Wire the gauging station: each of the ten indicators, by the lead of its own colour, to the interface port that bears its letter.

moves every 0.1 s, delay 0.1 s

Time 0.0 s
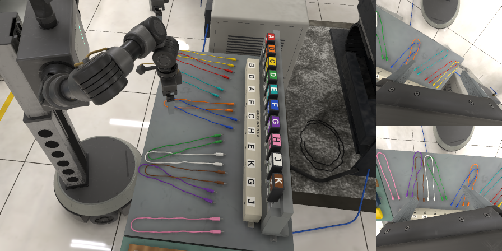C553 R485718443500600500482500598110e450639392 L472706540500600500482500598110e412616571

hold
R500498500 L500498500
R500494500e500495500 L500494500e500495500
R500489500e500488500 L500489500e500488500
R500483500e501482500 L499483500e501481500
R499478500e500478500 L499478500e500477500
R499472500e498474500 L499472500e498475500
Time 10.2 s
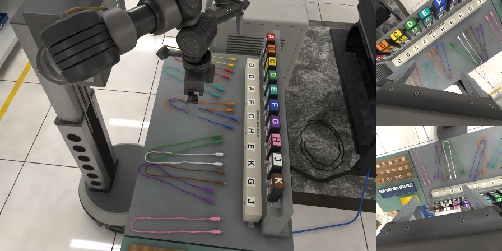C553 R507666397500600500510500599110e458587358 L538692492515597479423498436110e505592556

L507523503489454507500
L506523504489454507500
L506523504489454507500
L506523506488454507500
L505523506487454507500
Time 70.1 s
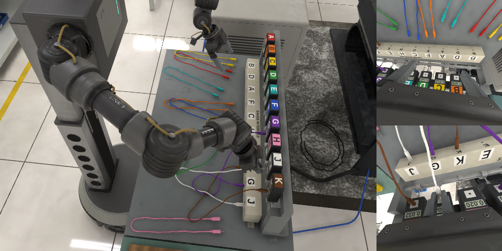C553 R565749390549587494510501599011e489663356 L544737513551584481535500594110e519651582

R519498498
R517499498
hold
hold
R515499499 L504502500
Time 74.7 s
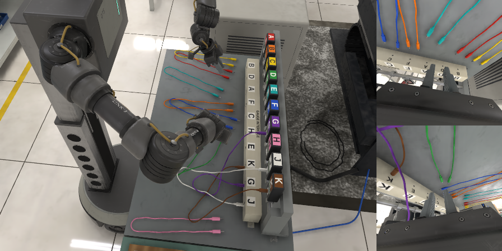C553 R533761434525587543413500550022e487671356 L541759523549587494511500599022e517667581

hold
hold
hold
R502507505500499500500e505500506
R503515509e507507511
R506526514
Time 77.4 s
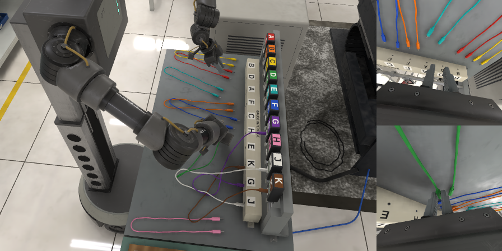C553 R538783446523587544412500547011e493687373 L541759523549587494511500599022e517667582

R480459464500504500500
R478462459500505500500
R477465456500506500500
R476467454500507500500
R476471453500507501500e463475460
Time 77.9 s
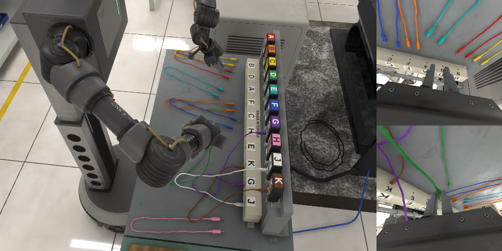C553 R529764429527587542415501552011e483673353 L541759523549587494511500599022e517667582

R478477451500507501500e461476463
R481485448500506500500
R484494446500505500500
R486501445500504500500
R487505447500504500500
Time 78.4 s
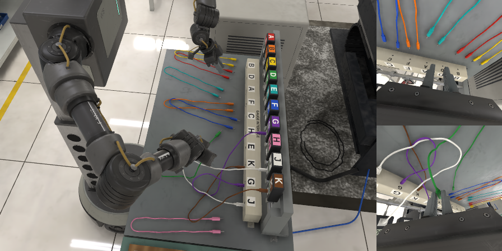C553 R519754405531587539421501561011e464664335 L541759523549587494511500599022e517667582

R488506450500504500500
R491505461500503500500
R494503473500502500500
R497501487
R499501494499501500500
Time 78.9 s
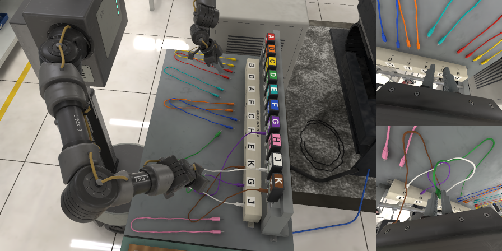C553 R514757385533586538424500565011e448662328 L541759523549587494511500599022e517667582

R500501498
R500500499
hold
hold
R500509500
R500519500e509506504
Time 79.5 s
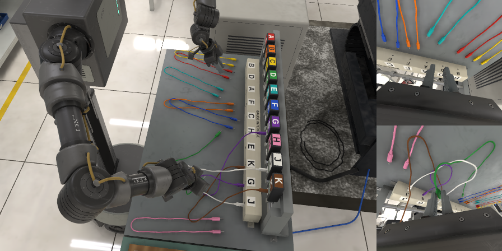C553 R513757383533587537425501566011e447662328 L541759523549587494511500599022e517667582

R500531501501500500500
R501538502
R501542506500501500500
R503539512500502500500
R505528524500503500500
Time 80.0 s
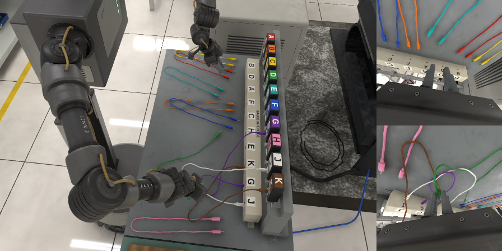C553 R514771383533587538425500566011e452669331 L541759523549587494511500599022e517667582

R507517535500503500500
R508506542500503500500e523513516
R509502544500504500500e524511517
R509502543500504500500e524512518
R508503542500504500500e523515520
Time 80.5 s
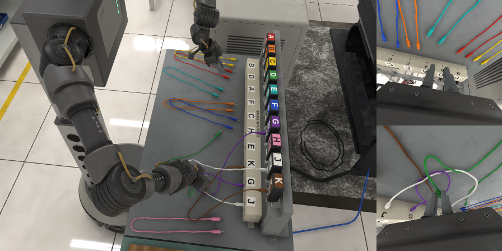C553 R517779399535587536429500570011e462677338 L541759523549587494511500599022e517667582

R509506539500505500500e522515521
R510509536500506500500e522516523
R511512532500506500500
R510514529500505500500
R507515520500504500500
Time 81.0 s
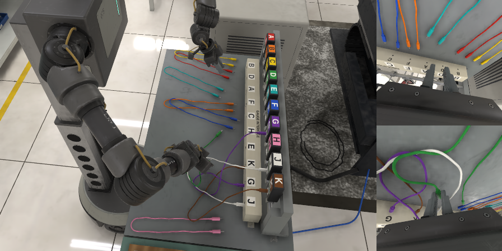C553 R522783417538587533435500576011e473685348 L541759523549587494511500599022e517667581

R504515512500503500500
R502510504
R500504502
hold
hold
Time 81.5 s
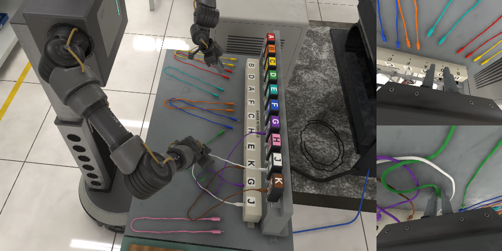C553 R524788423539587531438500579011e476690354 L541759523549587494511500599022e517667582

hold
R500500500500500500510
R500500500500500500508
hold
hold
R498497499
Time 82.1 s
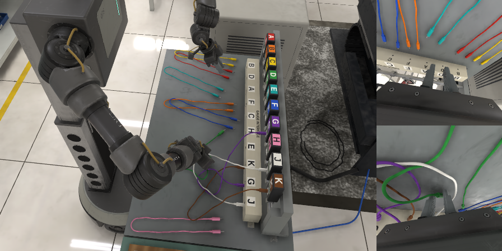C553 R524788423539587531438500578019e476690354 L541759523549587494511500599022e517667582

R496491497
R492481493
R488472490e492480482
R484464487e489475478
R482461486e486472476
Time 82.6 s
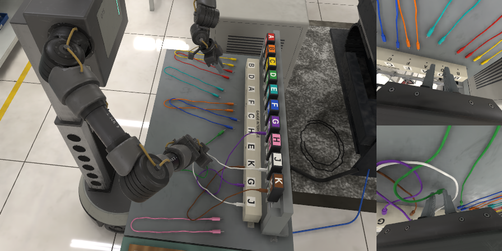C553 R521782421539587531438500578019e474686350 L541759523549587494511500599022e517667582

R482459486e483473476
R483461486e483473478
R485468488
R490478492
R494487495
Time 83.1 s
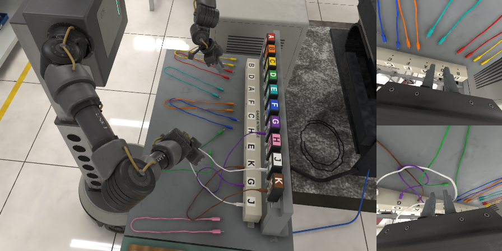C553 R513764414539587531438500579019e466674339 L541759523549587494511500599022e517667582

R498493498
R499497499
hold
R499499500
hold
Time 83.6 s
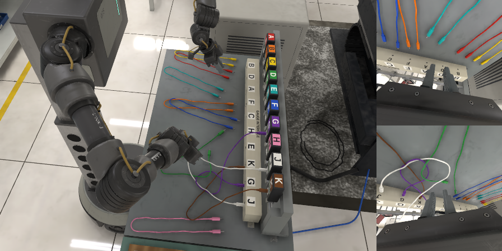C553 R511760413539587531438500578019e464672337 L541759523549587494511500599022e517667582

hold
hold
hold
hold
R503500491500504500503 L495505498500505500500
R505500481500508500500 L489510495500510500500
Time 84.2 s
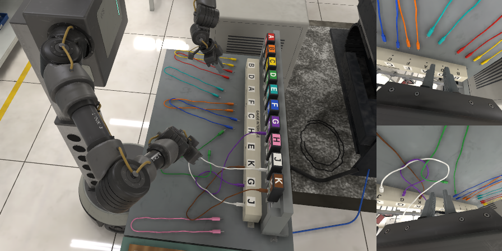C553 R511760413539587531438500579019e464671337 L541759523549587494511500599022e517667582

R507499469500513500500 L481516493500515500500e491513513
R508499462500517500500 L478518491500518500500e490514516
R509498457500519500500 L476519491500520500500e488515517
R510499454500520500500 L477519490500520500500e488516517
R510499454500520500500 L481516492500517499500e490513512
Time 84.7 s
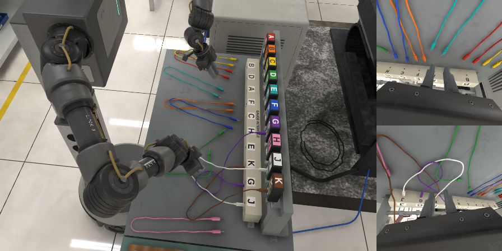C553 R515760399545587522456500590022e457669333 L533766520546587483535500594022e514672587

R511499454500520500500 L486512494500513500500
R510498455499520500500 L492506497499508500500
R510499455499520500500 L495504499499504500500
R509499456500520500500e493493496 L497502500500502500500
R509499457500519500500
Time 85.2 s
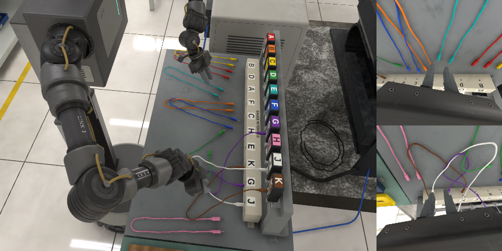C553 R519759377549587506488500599022e451667330 L527772517543587474552500586022e510677591

R507499465500516500500
R505500474499511500500
R503499485499506500500
hold
L500500500
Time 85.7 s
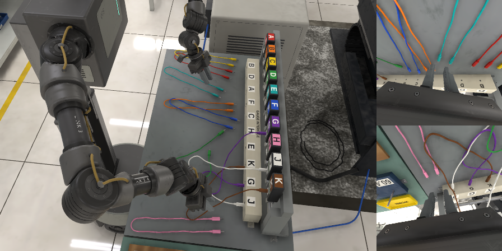C553 R523759362549587495511500599022e449665329 L526772517542587474552500585022e510677591

hold
hold
L503506498
L506513496
L511522493500501500500
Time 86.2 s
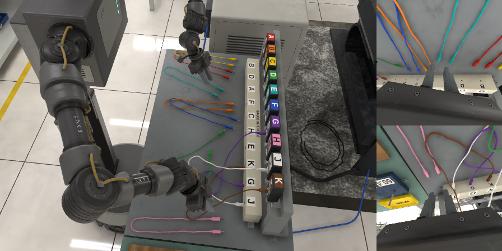C553 R523759361549587494511500599022e449665329 L527773517542587474552500585022e510677591

L514528492
L515530492
L513528492e501516485
L511522493e501513486
R499500500 L508516495e501509489
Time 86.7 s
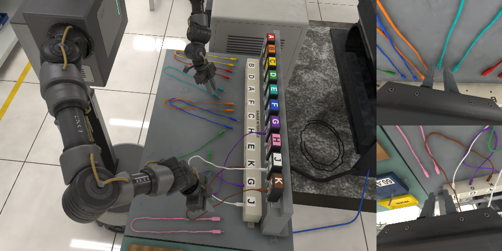C553 R523759361549587494511500599022e449665329 L533786513542587474553500585022e510685585

L504509497e500505495
Le500502498
L500500500
L500500501499500500478
hold
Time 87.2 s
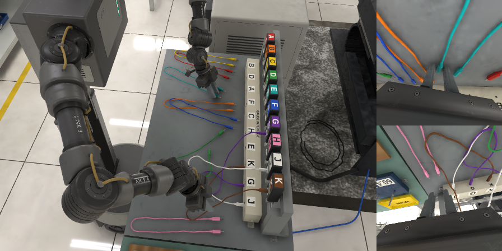C553 R523759361550587494511500599022e449665328 L535789512542587474553500585022e510688582

hold
hold
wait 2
L496491502
L491482505
L485468510e501478518
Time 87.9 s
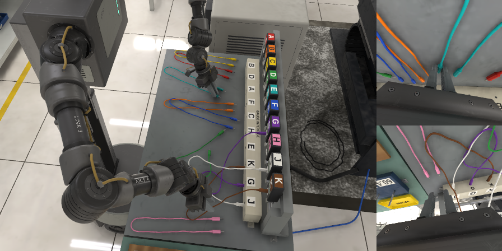C553 R523759361549587494511500599022e448665328 L535788512542587473553500585011e510687583

L480460511
L480454502498498501500
L483457488495496502500
L492467466491492503500e514487482
L500480449489490504500
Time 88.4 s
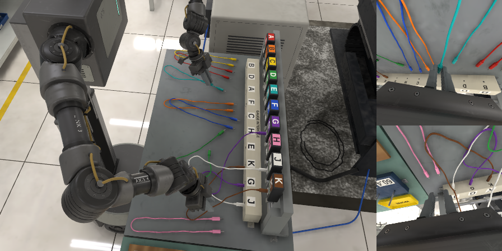C553 R522759362550587494511500599022e449665328 L527770513542586472551503586011e511677590

L506487438487488505500
L507489436486488505500e513509456
L506489437486488505500e511510457
L506488437486488505500e509510457
L506488438486488505500e505513458
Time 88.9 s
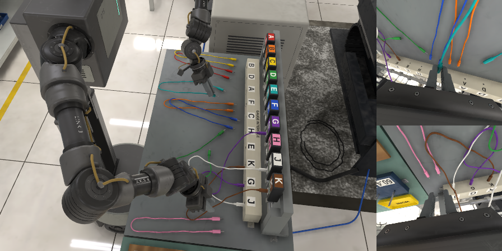C553 R523759361549587494511500599022e449665329 L529763486542582462534525591011e518679571

L507488437486488505500e502515459
L509492437486489504500e494528464
L512499440488490504500e486539468
L517515450492493503500
L522531460495496501500
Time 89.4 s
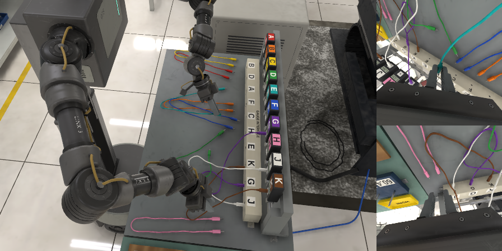C553 R523759361549587494511500599022e448665328 L533759457544577453513546588011e517689552

L526542467
L527545470e488517461
L527540469
L524533469
L519521476
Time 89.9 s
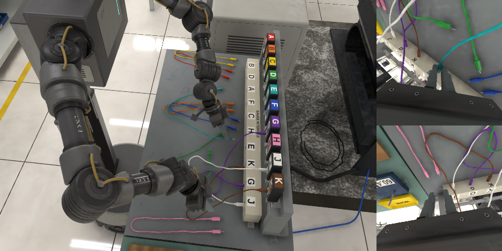C553 R523759361549587494511500599022e449665328 L544776439544575451509550586011e511700534

L515511486
L511504495
L507501498
hold
L501500500
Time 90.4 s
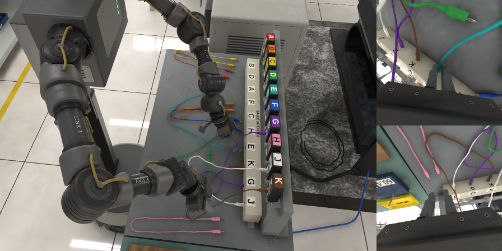C553 R522759361550587494511500599022e448665328 L551782432545575451510550586011e507702522

hold
L500500500
hold
hold
L505500500
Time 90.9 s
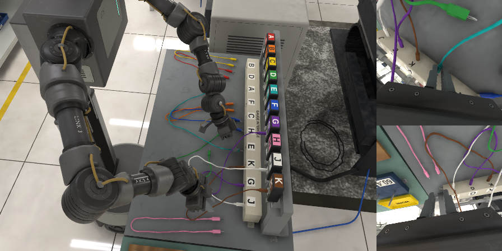C553 R522759361549587494511500599022e448665328 L551782431545575451510550586011e507702522

L510500500501500501500
L515500499
L516499499
L517499499
L517499499
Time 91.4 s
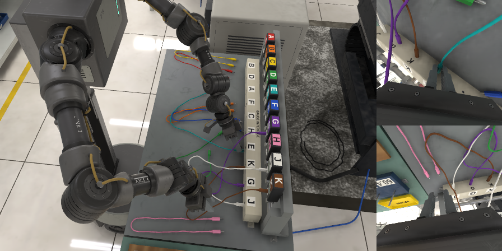C553 R522759361550587494511500599022e448665328 L556783431543576452510549586011e506701519

L515499499
hold
hold
hold
L506499500e501498501
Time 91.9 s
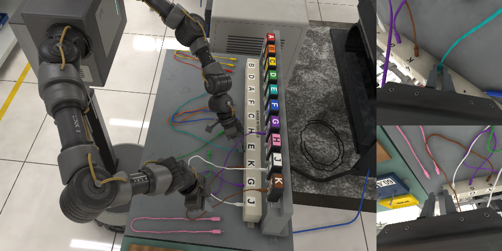C553 R522759362550587494511500599022e448665328 L557783431542577452510549587011e506700516

L501499501499498498511e502499505
L500499501
hold
hold
hold
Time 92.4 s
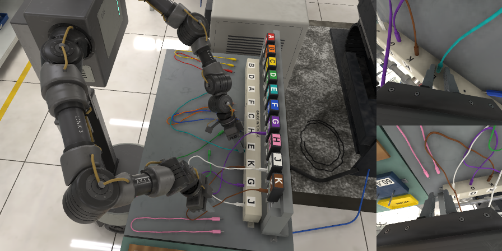C553 R523759361549587494511500599022e449665328 L557782431543576452509550586022e506700518

hold
hold
hold
hold
hold
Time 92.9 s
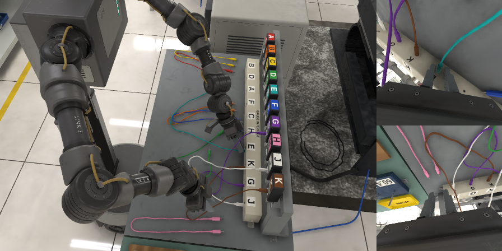C553 R523759361549587494511500599022e449665329 L557782431544576452509550586022e506700518

L495493505
L491485509
L485474517
L481466522e518487543
L478461526e518484544
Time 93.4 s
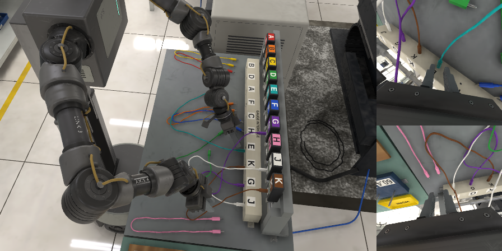C553 R523759361549587494511500599022e448665328 L553776435544576452509550586022e510699525

L476459527e515483541
L475461529e512484539
L475466533502501500500e509485536
L477480542506501499500e506489535
L480495551509502498500e503492534
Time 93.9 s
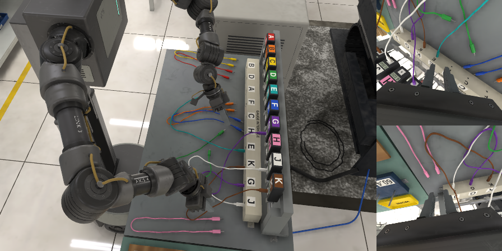C553 R522759361550587494511500599022e448665328 L541758450544576452510548587022e516691545

L482508557511502498500e500495533
L484513559512502499500e498496532
L484515559513502499500e497497531
L484516559513502498500e496497530
L484516559513502498500e495498529
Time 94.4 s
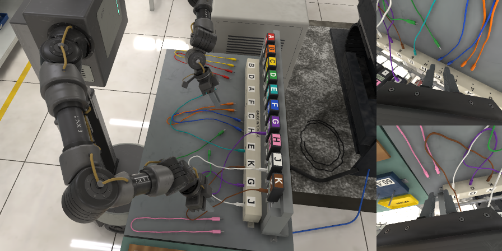C553 R523759361550587494511500599022e449665328 L534761474545582464514534593022e516689561

R500500500 L485515560513502498500e494498529
L485515560513502498500e493498529
L485515559513502498500
L485514556512502499500
L486513552511502499500
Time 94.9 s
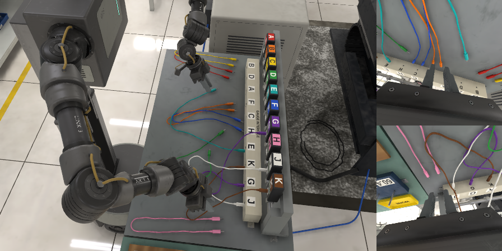C553 R523759361550587494511500599022e449665328 L526768504548586481519511598022e513688576

L489510540509501499500e493499518
L493506526506501499500
L497503513
L499502507502500500500
hold
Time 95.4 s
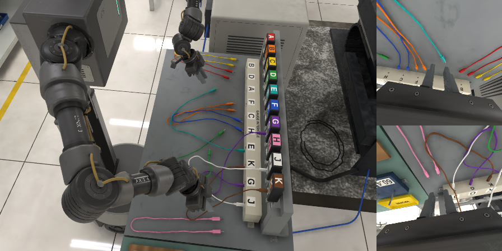C553 R523759361550587494511500599022e449665329 L522772519548587489521501598022e509687585

L500500501
hold
hold
L504506500500496500507
L509513501500491500500
L514520501500485499500e497520486
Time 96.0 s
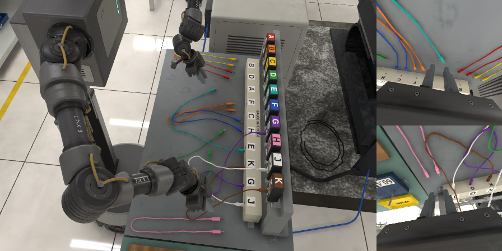C553 R523759361550587494511500599022e449665329 L522773520549587492517500598022e509688584

L517524501500483499500e491527487
L518528501500485500500e486530493
L518528502500489500500e483527499
L515525502500494500500e485520503
L511518502
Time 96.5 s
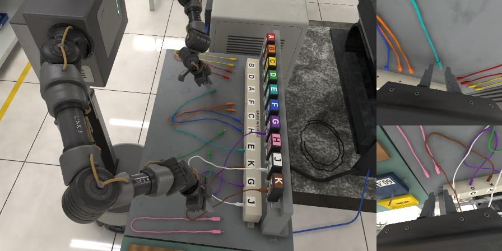C553 R523759361549587494511500599022e449665329 L531785520549587503495500600029e505699579

L507510501
L503503500500500499500
hold
L499500499499500500471
L500500500
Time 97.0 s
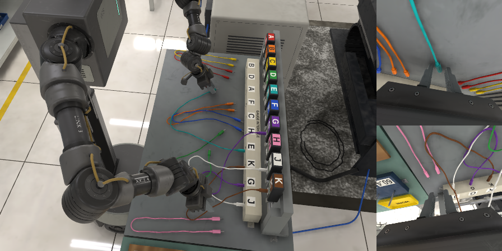C553 R523759361549587494511500599022e449665329 L533789520550587504494499600029e503702580

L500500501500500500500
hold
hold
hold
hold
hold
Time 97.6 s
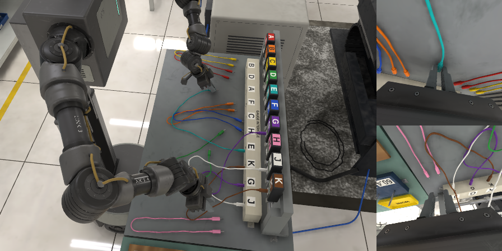C553 R523759361550587494511500599022e449665329 L533789520550587503494500600011e503702580

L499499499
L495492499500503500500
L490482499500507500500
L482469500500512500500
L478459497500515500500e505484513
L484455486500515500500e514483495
